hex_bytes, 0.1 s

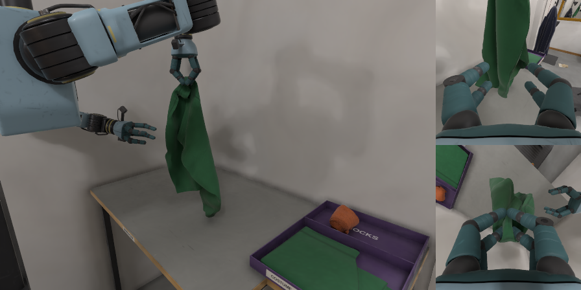R -110 21 889, 0 100 0, -98 0 20, 0, tips 19 -10 128, 19 5 128, -19 9 129, -19 -10 129. L -279 222 950, 96 21 -19, -20 0 -98, 61, tips 18 39 131, 19 -38 131, -19 -38 131, -19 38 131. Base. Camera 574, -1 27 96, 100 3 0

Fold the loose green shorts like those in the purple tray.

800800800800800800FEC800800800800800800800800800800800800800800800800800800730800800800800800800800800800800800800800800800
